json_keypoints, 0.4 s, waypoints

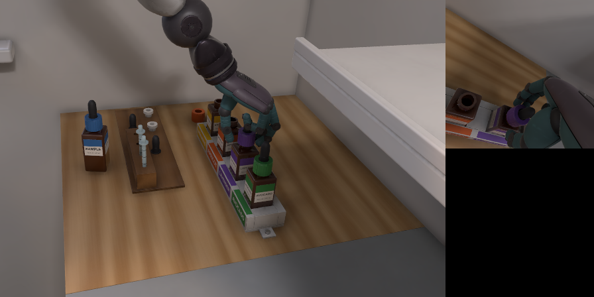R 536 -357 116, -2 1 -100, 64 -77 -2, 38, tips 15 20 124, 24 74 126, 6 73 125, -10 41 66, -21 39 59. Base. Camera -84 -709 534, 71 46 -53, 57 -82 7
{"arm": {"points": [538.0, -358.6, 235.6, 517.3, -335.0, 116.2, 554.6, -379.5, 115.0], "thumb": [15.5, 20.3, 124.0], "index": [23.6, 73.5, 125.7], "middle": [6.5, 73.3, 125.3], "ring": [-9.6, 40.8, 65.5], "little": [-21.1, 39.2, 59.4]}, "base": [0.0, 0.0, 0.000]}

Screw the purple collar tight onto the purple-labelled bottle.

{"arm": {"points": [539.5, -358.9, 241.8, 510.8, -352.3, 121.9, 567.4, -364.0, 121.6], "thumb": [15.3, 20.5, 124.0], "index": [24.2, 73.8, 125.6], "middle": [6.5, 73.7, 125.3], "ring": [-9.7, 39.9, 65.6], "little": [-20.7, 39.3, 59.6]}, "base": [-0.1, 0.1, 0.000]}
